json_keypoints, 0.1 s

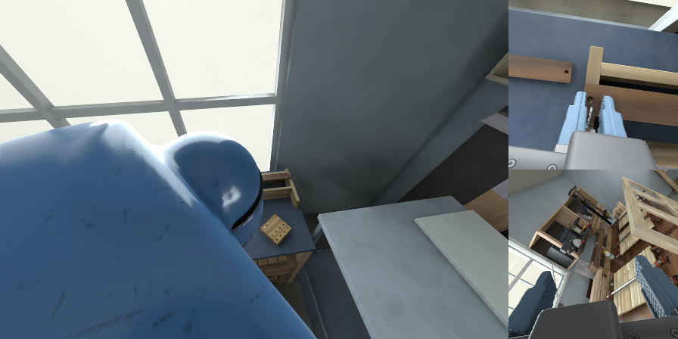R 169 -761 1670, -9 -100 -1, -72 7 -69, 94. L 349 697 975, 17 40 -90, 92 -39 0, 18. Base. Head 62 46. Camera 68 71 1762, 33 61 -72, 88 -47 0
{"right": {"points": [179.0, -641.1, 1670.8, 209.7, -764.6, 1709.0, 127.4, -756.7, 1630.5]}, "left": {"points": [328.9, 649.2, 1082.7, 366.7, 690.0, 974.6, 331.4, 704.9, 974.7]}, "base": [0.0, 0.0, 0.000], "head": [1.078, 0.803]}

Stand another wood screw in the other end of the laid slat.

{"right": {"points": [179.1, -640.9, 1670.9, 209.9, -764.4, 1709.1, 127.6, -756.5, 1630.6]}, "left": {"points": [329.4, 648.7, 1078.0, 367.0, 689.9, 970.0, 331.6, 704.6, 970.1]}}
